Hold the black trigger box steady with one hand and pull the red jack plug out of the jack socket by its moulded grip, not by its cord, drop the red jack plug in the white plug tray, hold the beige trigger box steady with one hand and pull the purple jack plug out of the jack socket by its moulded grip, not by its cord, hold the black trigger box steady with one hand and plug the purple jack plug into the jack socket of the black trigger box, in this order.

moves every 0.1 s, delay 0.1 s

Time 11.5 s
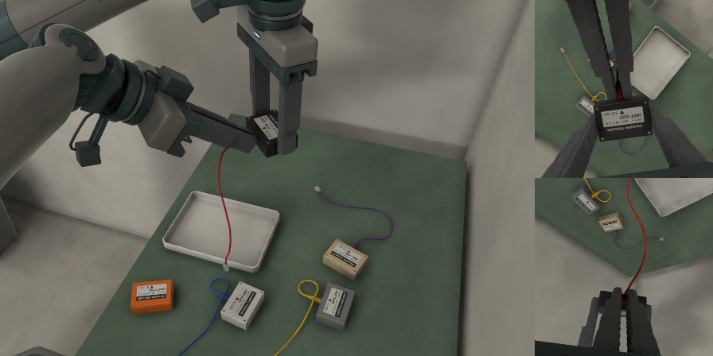C545 R494610377568565534456500590008e428556272 L503611381499600500456500590070e456571446

R494498497
R489498495
R485499493
R481499491
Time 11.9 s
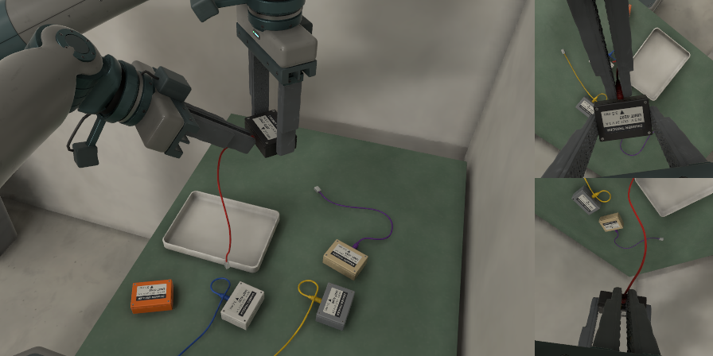C545 R493610376568565534456500590008e428556271 L502610381499600499456500590070e456571446

R480499490
R483498492
R488498495 L499500501501501499500e499497500
L500508508501508500500e495497506
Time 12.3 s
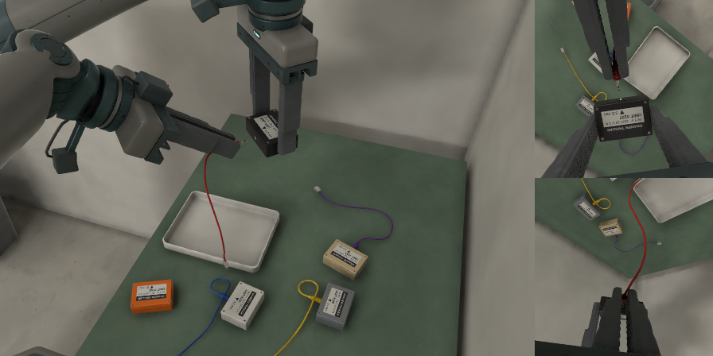C545 R488610374568565534456500590008e427554268 L503610381500600500456500590070e455571446

R496499499 L501520517500517500500e492504514
R497501503500499500500 L503536531500531500500
R498504510500497499500 L505550544500542500500
R498513529500490499500 L506560554500550500500
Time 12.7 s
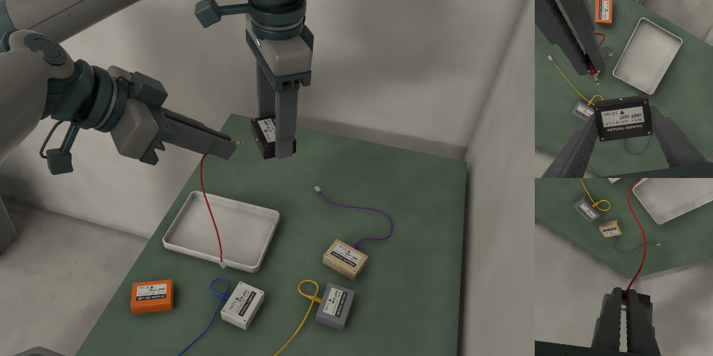C545 R487610374568565534455500589008e427554268 L504618387500600500475500597070e453572450

R498526546501483499500 L507565558500554500500
R497546554501480499500 L507566559500556500500
R497563549501481499500 L507567558500557499500e476531532
R496578533501486499500 L507567558501557499500
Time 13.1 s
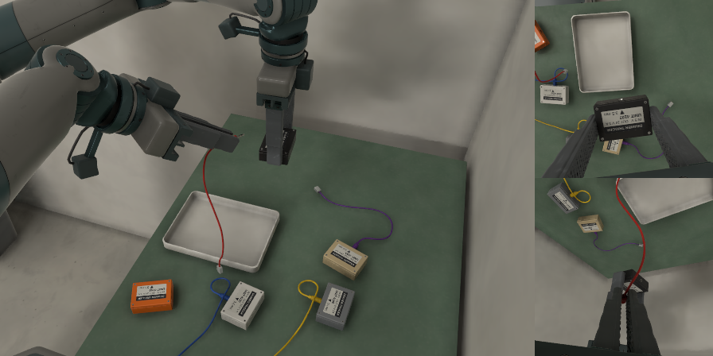C545 R487619387562565544442500581008e430561273 L506638405499600500532500595070e447584461

R496586517 L507566558501557499500
R497590507 L507566558500557499500
R497592502 L507566558500556499500
R497592501 L507566557500554499500
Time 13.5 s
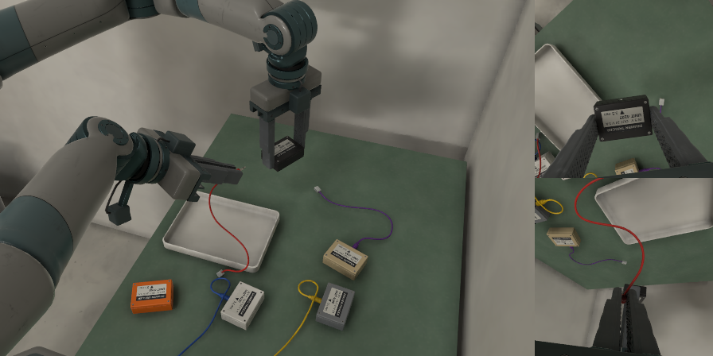C545 R487646393558564551434500575008e435580277 L509659423499600500581500559070e439592470

R497591500 L506564553500550499500
R497582499 L504557541501539499500
R498570499 L502547527501526499500
R497552499 L500535513501514499500
